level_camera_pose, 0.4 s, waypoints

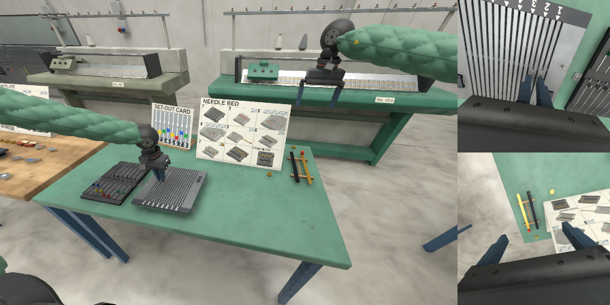R 331 220 600, 0 100 0, -98 0 20, 110. L -305 517 500, 0 100 0, -98 0 21, 12. Base. Head 12 37. Camera 589, 0 60 80, 100 0 0
R583555400500600500402500520110 L424629375500600500402500521012 B500500500 E500500

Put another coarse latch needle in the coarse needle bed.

R582555400500600500402500520110 L389627382500600500402500520012
